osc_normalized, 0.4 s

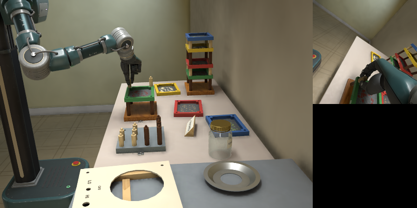R 463 -144 122, 1 1 -100, 24 97 1, 6, tips 16 37 124, 24 57 125, 6 58 125, -10 43 56, -22 42 51. Base. Camera 503 -1445 469, 5 94 -33, 100 -7 -4

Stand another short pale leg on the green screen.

[0.012, 0.005, 0.041, 0.000, 0.000, 0.000, 0.86, -0.030, -0.145, 0.057, 0.020, 0.094, 0.036, 0.003, 0.075, 0.032, 0.000, 0.000, 0.000, 0.000, 0.000, 0.000, 0.000, 0.000, 0.000]
